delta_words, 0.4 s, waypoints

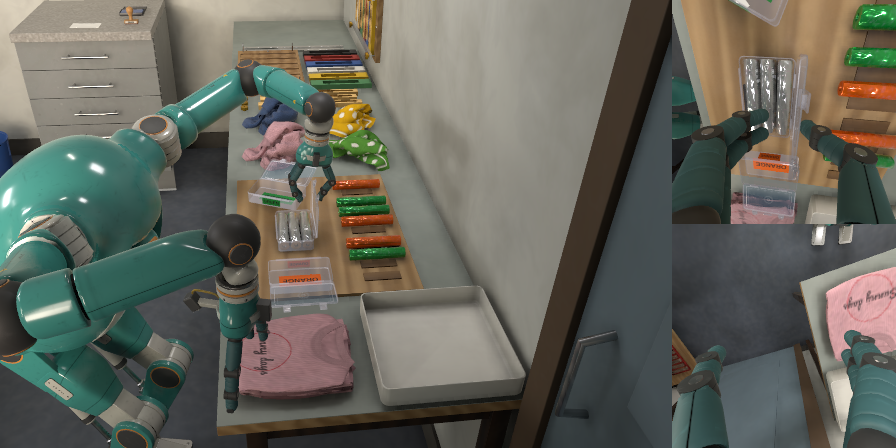R -128 712 679, 0 100 0, 14 0 99, 126, tips 0 -75 146, 12 74 147, -12 74 147. L -51 802 1349, -11 99 -3, 99 11 12, 33, tips 0 26 145, 12 -24 146, -12 -25 146. Base. Camera 933, 1 55 83, 100 -2 0

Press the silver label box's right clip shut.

R right 0 L left 62 down 22 near 7 tipaway 1 tipright 5t500499500i500500500m500500500
